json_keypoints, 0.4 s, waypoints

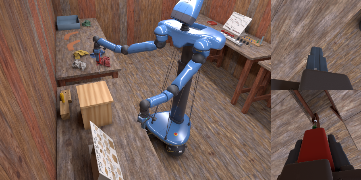R 443 -757 260, 0 0 -100, -75 -67 0, 46. L 709 204 136, 0 0 -100, -100 -6 0, 0. Base. Camera 1517 938 1300, -56 -58 -60, -73 69 2
{"right": {"points": [443.1, -757.0, 379.6, 467.9, -735.4, 259.6, 418.6, -779.4, 259.6]}, "left": {"points": [708.6, 203.8, 256.2, 698.9, 203.4, 136.2, 718.9, 204.6, 136.2]}, "base": [0.0, 0.0, 0.000]}

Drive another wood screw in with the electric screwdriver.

{"right": {"points": [446.4, -758.0, 377.7, 467.0, -739.4, 257.6, 425.3, -777.2, 257.7]}, "left": {"points": [712.3, 203.2, 254.8, 701.4, 202.9, 134.8, 722.1, 204.0, 134.7]}, "base": [1.4, -1.4, 0.001]}
